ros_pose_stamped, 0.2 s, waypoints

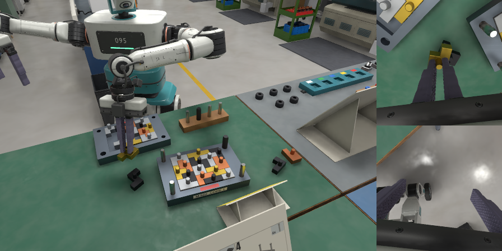R 360 -371 218, -1 0 -100, -26 -97 0, 128. L 570 139 110, 28 -1 -96, 5 100 0, 13. Base. Camera 1080 416 638, -77 -12 -63, -14 99 -2
right_pose: {position: {x: 0.3604, y: -0.3707, z: 0.2180}, orientation: {x: 0.992, y: -0.129, z: -0.003, w: 0.002}}
right_gripper: {position: 0.1280}
left_pose: {position: {x: 0.5697, y: 0.1386, z: 0.1096}, orientation: {x: 0.024, y: 0.989, z: -0.001, w: 0.144}}
left_gripper: {position: 0.0127}
base: {forward: 0.0000, left: 0.0000, turn_left: 0.000}

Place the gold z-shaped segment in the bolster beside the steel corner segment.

right_pose: {position: {x: 0.3603, y: -0.3707, z: 0.2183}, orientation: {x: 0.992, y: -0.129, z: -0.002, w: 0.002}}
left_pose: {position: {x: 0.5136, y: 0.1018, z: 0.1158}, orientation: {x: 0.140, y: 0.980, z: -0.019, w: 0.138}}
left_gripper: {position: 0.0000}
